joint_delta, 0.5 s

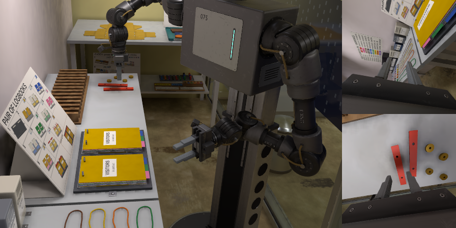R joints 80 117 -110 115 -61 -8 -66, 125 -633 926, 0 0 -100, -48 -88 0, 40. L joints -12 17 -70 128 69 -7 -109, 366 113 969, 99 -6 -10, -10 1 -100, 40. Torso joints 826. Base. Camera 1024 861 1616, -57 -68 -46, -78 62 5

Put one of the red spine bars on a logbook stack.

R540464380446582481476500 L500502500498500501504500 T501 B500500500
